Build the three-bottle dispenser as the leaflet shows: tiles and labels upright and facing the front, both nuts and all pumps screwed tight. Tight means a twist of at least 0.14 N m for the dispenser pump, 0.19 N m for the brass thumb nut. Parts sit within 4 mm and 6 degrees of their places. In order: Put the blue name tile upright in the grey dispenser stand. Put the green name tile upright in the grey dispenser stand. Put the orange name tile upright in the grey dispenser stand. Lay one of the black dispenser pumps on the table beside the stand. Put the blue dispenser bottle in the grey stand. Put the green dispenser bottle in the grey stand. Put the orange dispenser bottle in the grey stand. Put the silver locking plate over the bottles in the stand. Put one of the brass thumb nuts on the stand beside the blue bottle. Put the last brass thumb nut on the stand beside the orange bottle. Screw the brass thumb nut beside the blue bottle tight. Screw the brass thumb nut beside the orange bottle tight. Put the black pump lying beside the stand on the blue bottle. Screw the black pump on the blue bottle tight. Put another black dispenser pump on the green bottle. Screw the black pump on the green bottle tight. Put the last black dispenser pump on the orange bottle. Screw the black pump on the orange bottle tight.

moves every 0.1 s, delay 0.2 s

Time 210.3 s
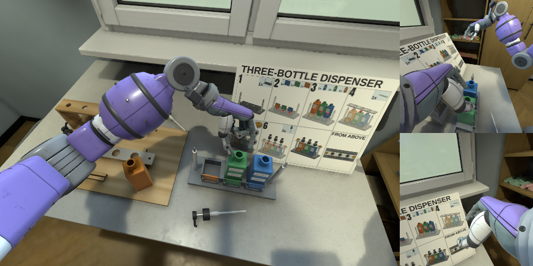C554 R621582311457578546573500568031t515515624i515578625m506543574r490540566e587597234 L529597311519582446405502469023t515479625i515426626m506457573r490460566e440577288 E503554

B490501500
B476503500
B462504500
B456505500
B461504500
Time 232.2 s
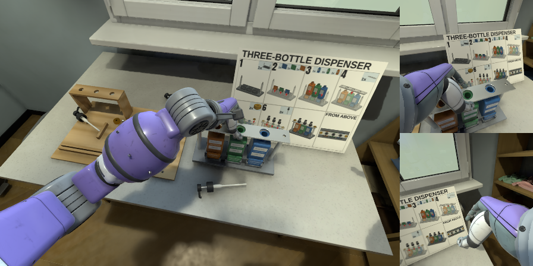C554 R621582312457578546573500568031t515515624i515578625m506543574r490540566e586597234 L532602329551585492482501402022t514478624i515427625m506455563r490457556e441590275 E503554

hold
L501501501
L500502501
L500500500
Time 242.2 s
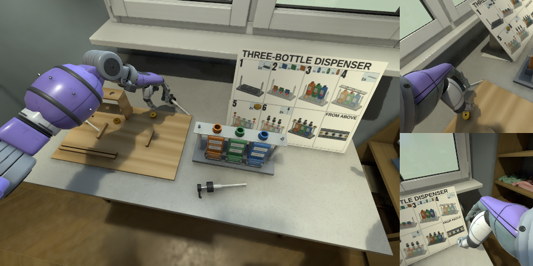C554 R621582311457578546573500568031t515515624i515578625m506543574r490540566e587597234 L468616367509600496439502421035t515478624i524428625m506428625r490460566e417570283 E503554

L484518509502504504500
L490512506502502503500
L495505503
hold
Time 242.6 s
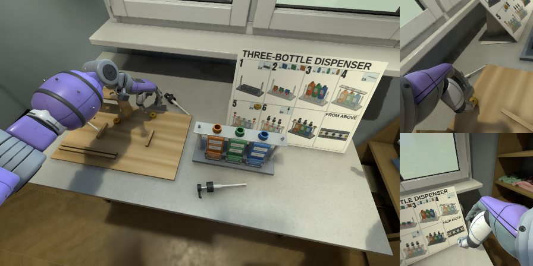C554 R621582311457578546573500568031t515515624i515578625m506543574r490540566e587597234 L459626372501600499433500426035t515478624i524428625m506428625r490460566e421570285 E503554

hold
hold
L501503500
L500506500
L500511500500501500500
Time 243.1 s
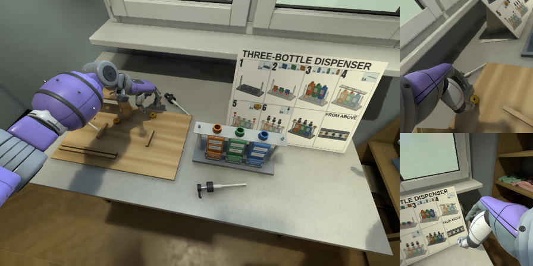C554 R621582312457578546573500568031t515515624i515578625m506543574r490540566e587597234 L458626372500600500433500426035t515478624i524428625m506428625r490460566e421570285 E503554

L500515500
L500518499
L500517499
L500512500
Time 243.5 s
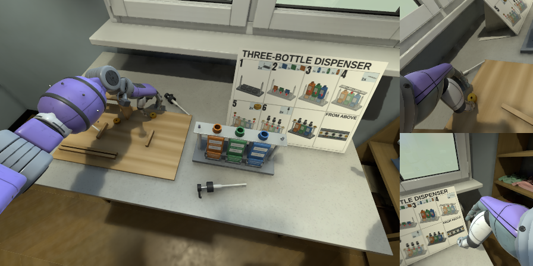C554 R621582311457578546573500568031t515515624i515578625m506543574r490540566e587597234 L458631372500600500432500427035t515478624i524428625m506428625r490460566e423571286 E503554

L500507501
L500503500
hold
L500500500
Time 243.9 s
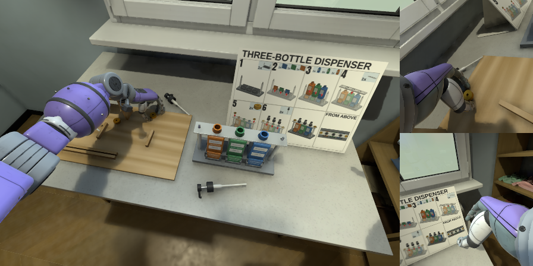C554 R621582311457578546573500568031t515515624i515578625m506543574r490540566e587597234 L458636372500600500432500427035t515478624i524428625m506428625r490460566e425573286 E503554

hold
Lt500498500i500503500m500502500
L500500500t500496500i500505500m500505500
Lt500496500i500505500
Lt500496500i500505500m500505500
Lt500497500i500505500m500505500
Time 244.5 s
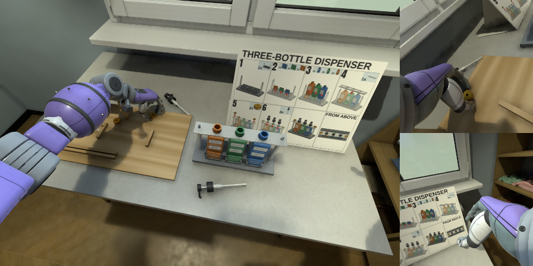C554 R621582312457578546573500568031t515515624i515578625m506543574r490540566e587597234 L458636372500600500432500427031t515477624i524430625m506430625r490460566e425573286 E503554

Lt500497500i500505500m500505500
Lt500496500i500505500m500505500
Lt500501500i500505500m501500500
Lt500497499i500502499m500501499
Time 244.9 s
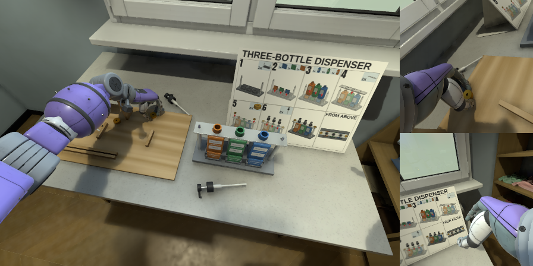C554 R621582312457578546573500568031t515515624i515578625m506543574r490540566e587597234 L458636372500600500432500427021t515473624i524437625m506436625r490460566e425573286 E503554

L500500500500500501500t501489497i499504498m500505498r500500498
Lt501481495i499506498m500508497r500500497
Lt501486496i499505498m500506497r500500497
Li499506498m500507497r500500497
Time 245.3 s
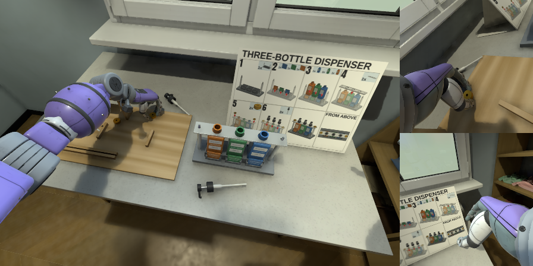C554 R621582311457578546573500568031t515515624i515578625m506543574r490540566e587597234 L458636372500600500432500427019t515472624i524439625m506437625r490460566e425573286 E503554

Lt501487496i499507498r500500497
L500496500m499508497r500500497
L501491500t501486496r500500497
L504482498500501500500r500499497
